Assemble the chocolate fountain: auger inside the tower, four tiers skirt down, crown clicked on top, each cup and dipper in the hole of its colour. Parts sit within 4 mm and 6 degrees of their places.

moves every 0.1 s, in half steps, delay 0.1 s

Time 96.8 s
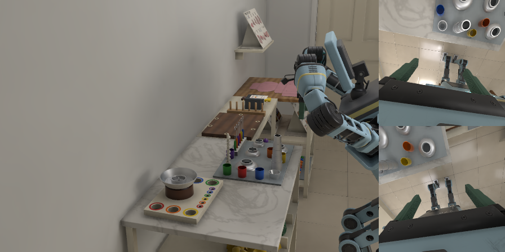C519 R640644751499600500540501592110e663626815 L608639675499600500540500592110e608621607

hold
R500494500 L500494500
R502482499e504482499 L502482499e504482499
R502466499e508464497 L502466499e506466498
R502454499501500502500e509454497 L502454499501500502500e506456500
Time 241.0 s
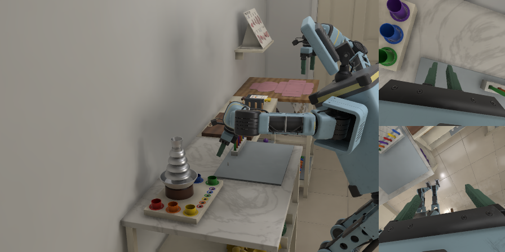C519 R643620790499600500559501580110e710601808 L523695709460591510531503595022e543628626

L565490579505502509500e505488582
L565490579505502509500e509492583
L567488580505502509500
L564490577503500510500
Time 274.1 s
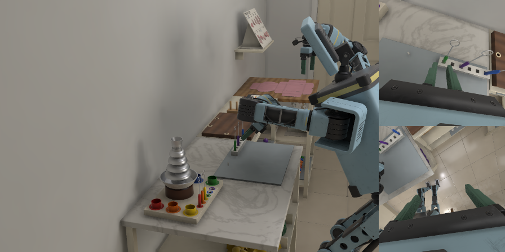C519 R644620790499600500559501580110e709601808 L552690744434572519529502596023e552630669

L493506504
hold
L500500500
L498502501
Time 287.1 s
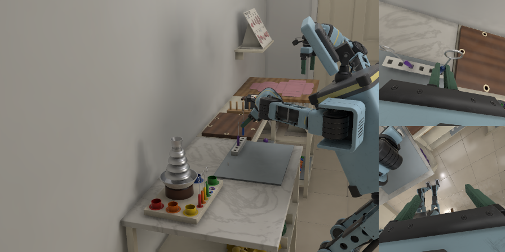C519 R644620790499600500559501580110e709601808 L558688785435573522534502594011e577638698

L494494393e421480421
L490496388e428486417
L485496390498500501500e435490413
L478498390e443486410
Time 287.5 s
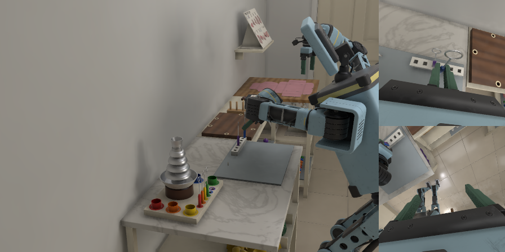C519 R643620790499600500559501580110e709601808 L557685764435572523535501594011e560633682

L468500391499500498500e446490401
L460504393499502498500e453494397
L457504396e461494395
L455502396e468494391
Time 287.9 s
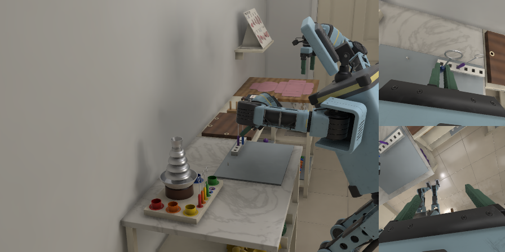C519 R643619790499600500559501580110e709601808 L550685741436573524537501593011e548631661

L455504396498500501500e475498386
L456504398e482498382
L456502398500502500500e494496379
L455502396e504500372
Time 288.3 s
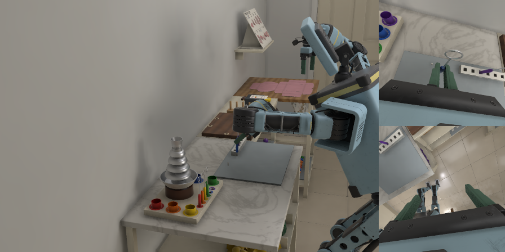C519 R643620790499600500559501580110e709602808 L541686719436573524537502593011e543630637

L456500398e514502377
L458504398e524506374
L458504398498502501500e536514373
L454498401e547510374
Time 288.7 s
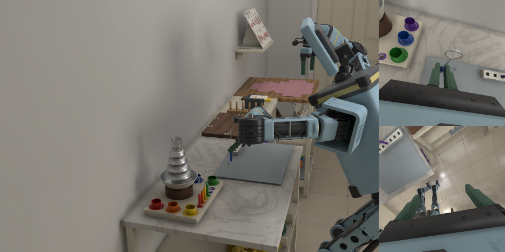C519 R643620790499600499559501580110e709602809 L531687696436573525538502592011e546631609

L456506398e555512382
L456504400500502500500e565512387
L454504401
L451508402
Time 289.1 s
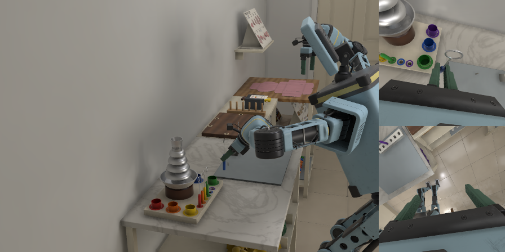C519 R643620790499600500559501580110e709601808 L521687674437573526540502592011e558633583

L449514402501500502500
L448520409
L452526427
L460528449500500500500
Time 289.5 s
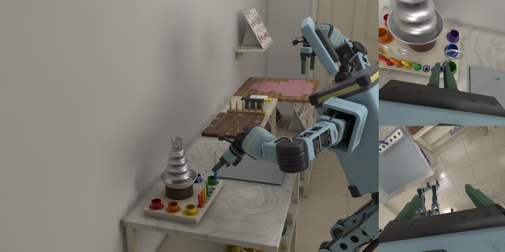C519 R643619790499600500559501580110e709601808 L511690653436573526540502591011e573637567

L478518473
L493508492
L500500500500500500500
hold
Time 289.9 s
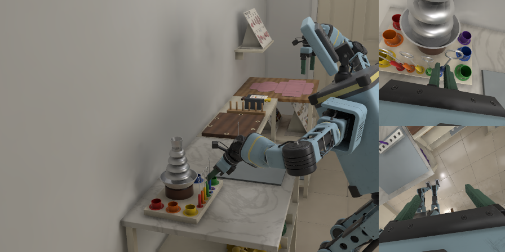C519 R643619790499600500559501580110e709601808 L505694645437573526541502591011e576638564

L500500500
L500508500
L500516500502500499500
L500520500
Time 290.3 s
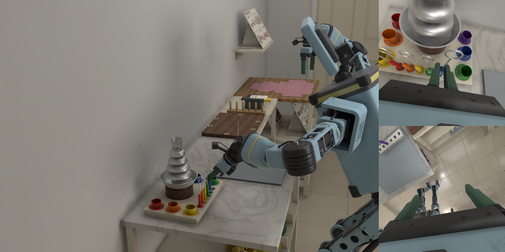C519 R643619790499600500559501580110e709601808 L505695645437573526541502591011e576638564

L500520500
L500522500
L500524500
L500520500
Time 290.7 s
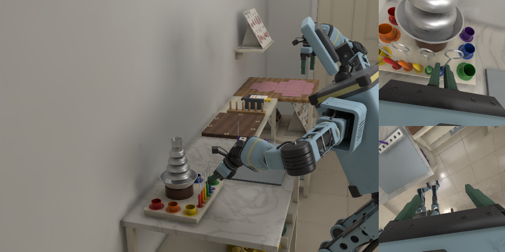C519 R643619790499600500559501580110e709601808 L505700645437573527541502591011e575638565

L500514500
L500508500
hold
hold
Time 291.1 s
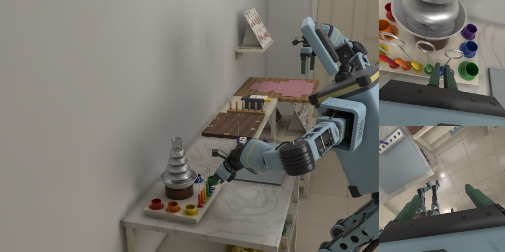C519 R644619790499600500559501580110e709601808 L505702645437573527541502591011e574638566

L498502501500500500514
L498502501500500500507
hold
L500498500
hold
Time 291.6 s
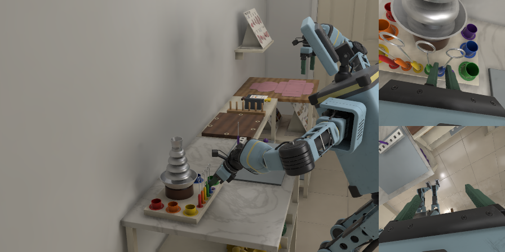C519 R643620790499600500559501580110e709601808 L505703645437573527541502591018e574638566

hold
hold
L522486491500500500505
L547474488
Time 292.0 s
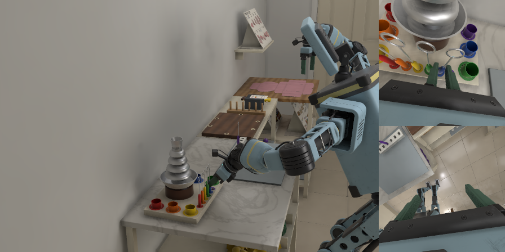C519 R643620790499600500559501580110e709601808 L506702645437573527541502591020e574638566

L553472510
L550480542500498500500
L542488573
L540492595499498498500
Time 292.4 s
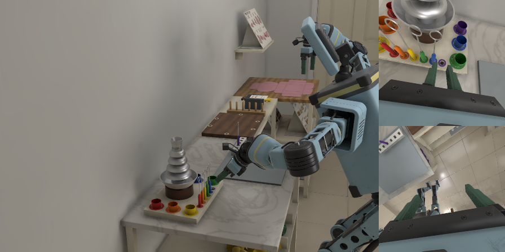C519 R644619790499600500559501580110e709601808 L517697650436572527540501592023e577638563

L542494600499496498500e411488582
L542494600e414484598
L540490601498498501500e419482607
L542494602498498501500e426486617
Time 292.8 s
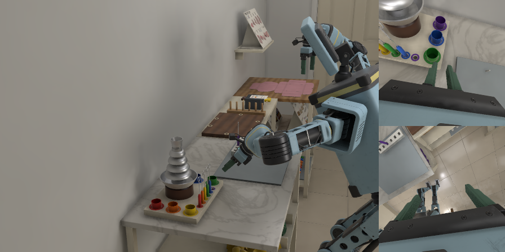C519 R643619790499600500559501580110e709601808 L525695672436573525538501592023e560636580

L540492603500496500500e437488627
L539492599e452490629
L540492601500498500500
L540492601500498500500
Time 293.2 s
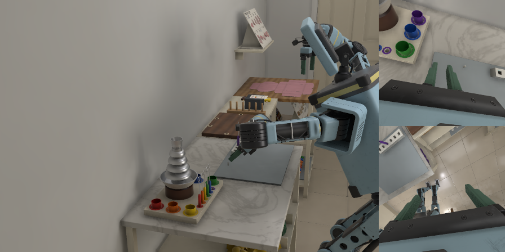C519 R643620790499600500559501580110e709601808 L534693694435572524536502593023e546633607

L539492599499496498500e486496625
L540492603e497496626
L540492603500498500500e506500621
L542494600500498500500e515504614
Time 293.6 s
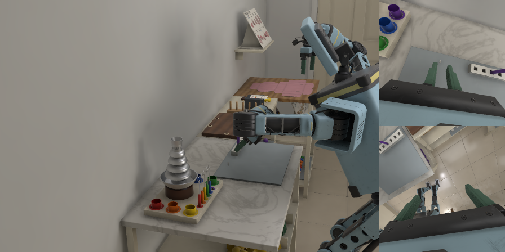C519 R643619790499600500559501580110e709601808 L543691717435573522534502594023e543633635

L540492601500498500500e524502612
L540490601500498500500e531504606
L539492599500496500500e538504601
L540494601e546504599
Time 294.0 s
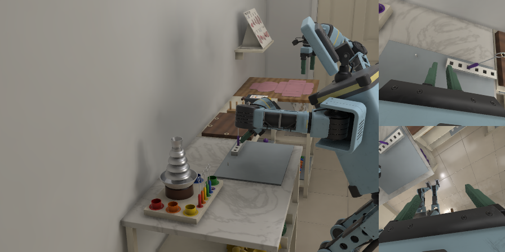C519 R643620790499600500559501580110e709601808 L552690738434573520531502595023e548633660

L537492598e549504590
L530498589500498500500e547508576
L507512567e536512552
L487524541
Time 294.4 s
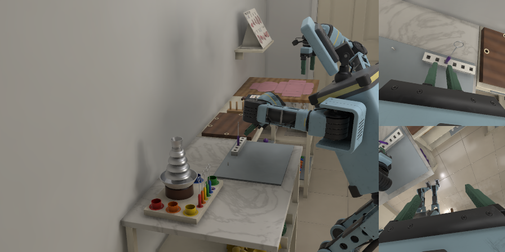C519 R644620790499600500559501580110e709601808 L559689759434573518529502596023e558635680

L483518520
hold
hold
hold
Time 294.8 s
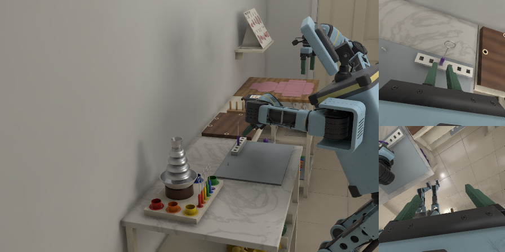C519 R643620790499600500559501580110e709601808 L556692762434573518529502596023e561637683

L488514503
L476528509502500501500
L469532509
L471528508
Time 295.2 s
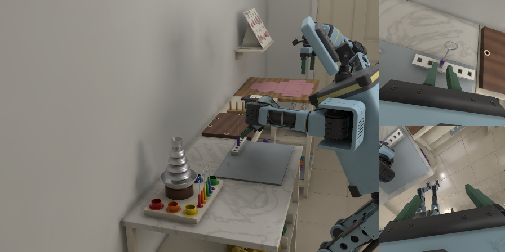C519 R643620790499600500559501580110e709601808 L553696764433572519529502596023e561639683

L479522506
L487516504
L492506502
hold
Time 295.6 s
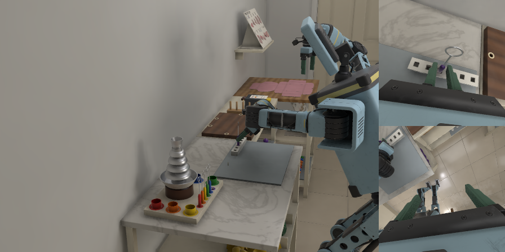C519 R643619790499600500559501580110e709601808 L549700765433572519529502596023e561642683

hold
hold
L500500500500500500486
hold
hold
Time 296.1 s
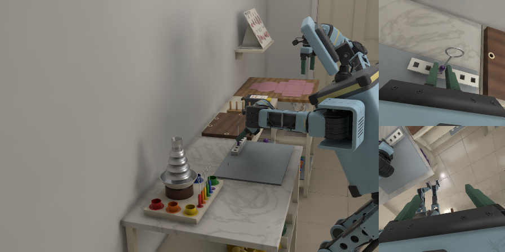C519 R643619790499600500559501580110e709601808 L549700765433572519530502596012e561642683

L500500500500500500496
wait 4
L500474500e498480501
L499448498e495466497
L497440488e488464487
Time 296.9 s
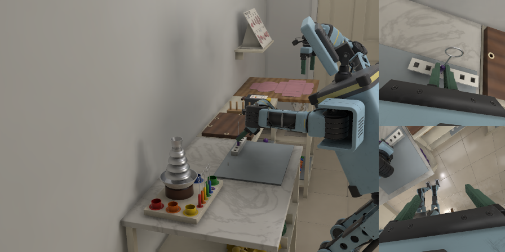C519 R643620790499600500559501580110e709601808 L549700765433572519530502596011e561640683

L492450471e480468475
L483470440
L473488414500502500500
L467500399e449492404
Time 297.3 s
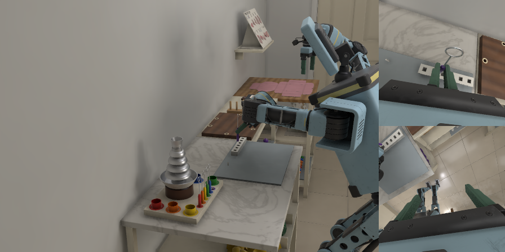C519 R644619790499600500559501580110e709601808 L547687758433572520530501596011e556634676

L465500396e457488404
L467500393e464490398
L467500395498502501500e468492391
L465502394e475494386
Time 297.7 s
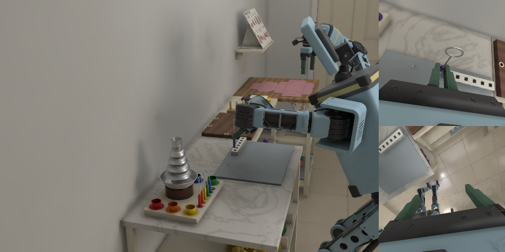C519 R643619790499600500559501580110e709601808 L540687736434572520531501595011e546632655

L465502394e483496386
L466496397500502500500e494494381
L467500395e503498380
L468498397e512500378
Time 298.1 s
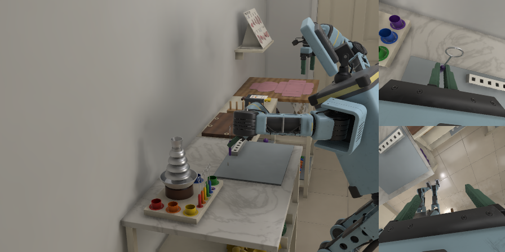C519 R643619790499600500559501580110e709601808 L532687713434572521533502595011e543631630

L467504395e521506379
L467496399500502500500e533502378
L467504395e543508377
L466496397501502502500
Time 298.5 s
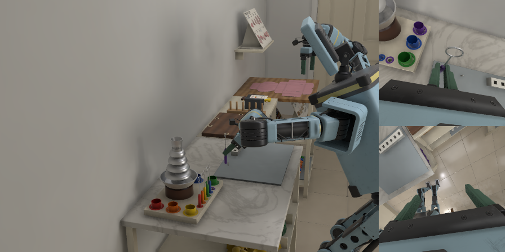C519 R643620790499600500559501580110e709601808 L525687690435573522534502594011e547632604

L468500397
L467502401
L465508410500502500500
L467514428
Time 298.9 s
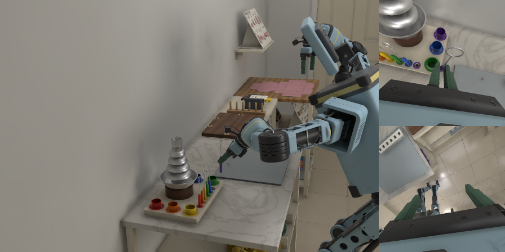C519 R643619790499600500559501580110e709601808 L518687668435572523535502594011e561635579

L470522448
L467528460
L467530466
L479520479
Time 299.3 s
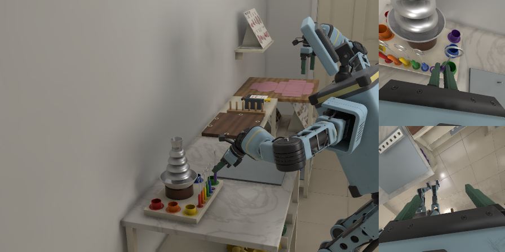C519 R644619790499600500559501580110e709601808 L511692655435572523536502593011e569637570

hold
L500500500
hold
L500502500
L500508500
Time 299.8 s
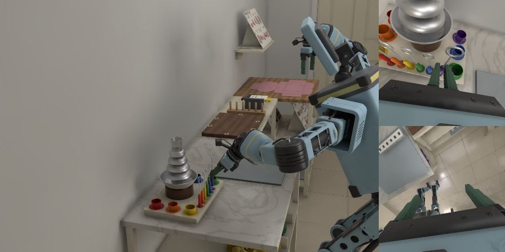C519 R644620790499600500559501580110e709601808 L508694652435572523536502593011e571637569

L502514499
L502518499
L500520500
L498522501
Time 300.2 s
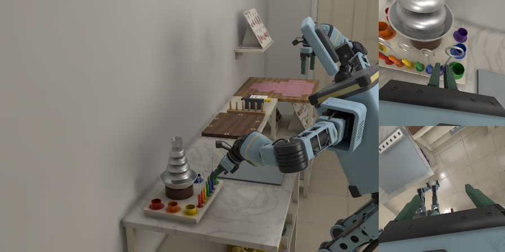C519 R643619790499600500559501580110e709601808 L509697652435572523536502593011e570638569

L500524500
L500520500
L500514500
hold
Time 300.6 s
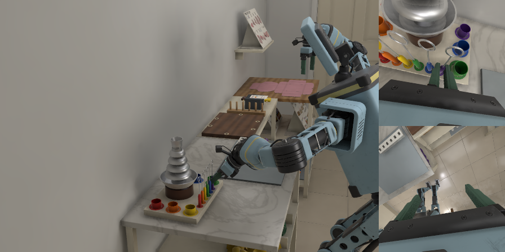C519 R643620790499600500559501580110e709601808 L508702652435572523536502593011e569638570

hold
hold
L500502500500500500514
L500502500500500500507
hold
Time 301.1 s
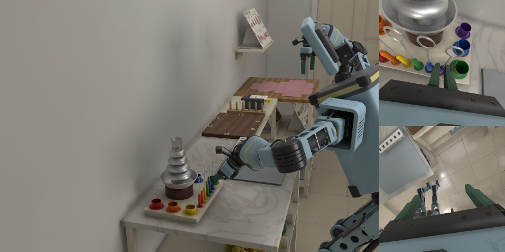C519 R644619790499600500559501580110e709601808 L509703652435572523536502593011e569638570

hold
L500498500
hold
hold
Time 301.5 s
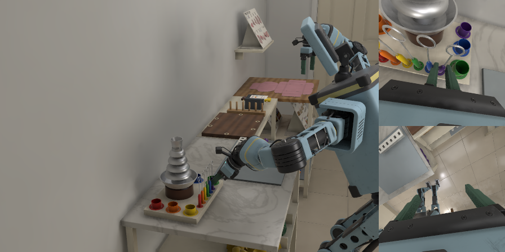C519 R643620790499600500559501580110e709601808 L509703652435572523536502593018e569638570

hold
L517490493
L536480487
L547472482
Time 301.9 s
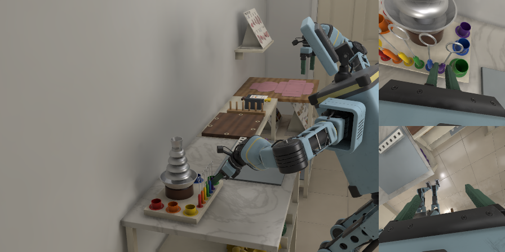C519 R643620790499600500559501580110e709601808 L511701651435572523536502593018e570638569

L549470482
L532480489
hold
hold
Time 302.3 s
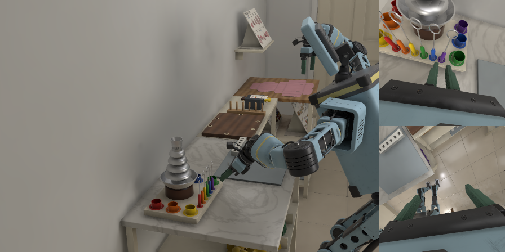C519 R644619790499600500559501580110e709601808 L519696648435572523536502593018e577638564

hold
L502482470500500500540e539508476
L505464438500500500540e576514453
L506454421501500502540
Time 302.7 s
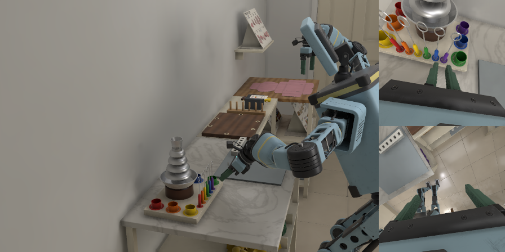C519 R643620790499600499559501580110e709601808 L519694644435572523535502594026e580639562

L507452417500500500527
L505452415500500500500
L505450415
L504450413e586502479
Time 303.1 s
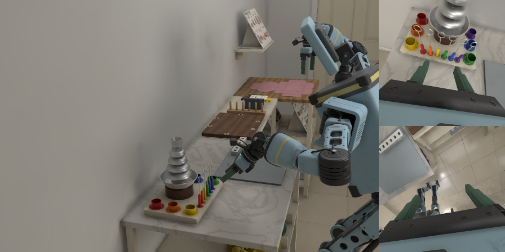C519 R643620790499600500559501580110e709601808 L520683626435572523535502593060e600641552

Re502500499 L505452417e575504486
L503460432e556502492
L502472451
L501484475
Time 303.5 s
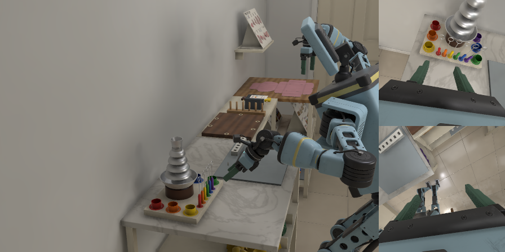C519 R644619790499600500559501580110e709601808 L522674610435572524535502593060e617641548

L500496492
hold
hold
hold
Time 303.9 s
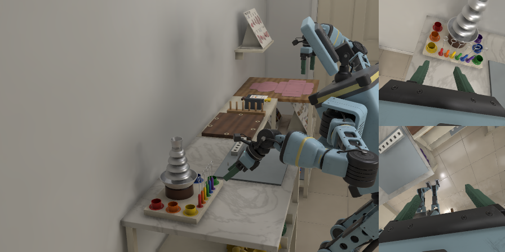C519 R643619790499600500559501580110e709601808 L522673607435572523535502594060e619641548

hold
hold
hold
hold
